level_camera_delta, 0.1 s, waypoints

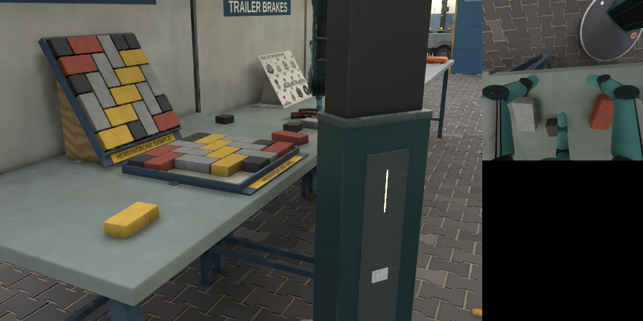R 321 325 1593, 0 100 0, -89 0 -45, 87, tips 0 -52 152, 45 26 152, -45 26 153. Base. Camera 414, -1 29 96, 100 2 0

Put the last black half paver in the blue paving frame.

R499499500500499500501t500499500i500500500m500500500 B524501532
